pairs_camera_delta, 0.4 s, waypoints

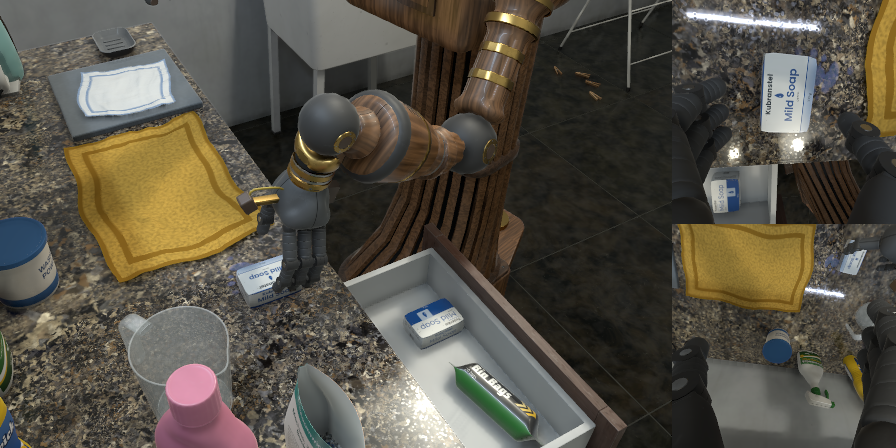R -251 -321 838, 0 74 67, 67 50 -55, 126, tips 0 -75 145, 23 74 147, 0 74 147, -23 74 147. L -83 42 968, -32 71 63, -44 -70 56, 93, tips 0 56 145, 23 -54 147, 0 -55 147, -23 -54 147. Camera 1625, 0 -74 -67

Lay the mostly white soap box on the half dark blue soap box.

R: position x=-1 y=+0 z=+0 | L: position x=-17 y=+36 z=+32 rotation rx=-0.8 ry=+0.2 rz=-0.3 grip=-29 thumb thumb_x=+0 thumb_y=-12 thumb_z=+0 index index_x=+0 index_y=+20 index_z=+0 middle middle_x=+0 middle_y=+19 middle_z=+0 ring ring_x=+0 ring_y=+20 ring_z=+0
